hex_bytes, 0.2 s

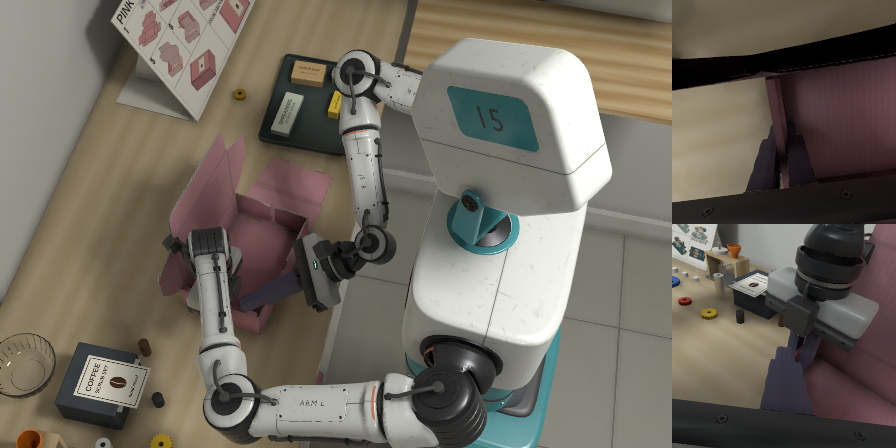R -125 1475 752, -86 46 -20, -23 0 97, 0. L -182 1564 769, 0 100 0, 37 0 93, 9. Base. Camera 2399, 2 85 53, 100 -2 0

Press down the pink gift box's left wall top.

7F67F87FF800800800FFF800800800800800800F74800800800
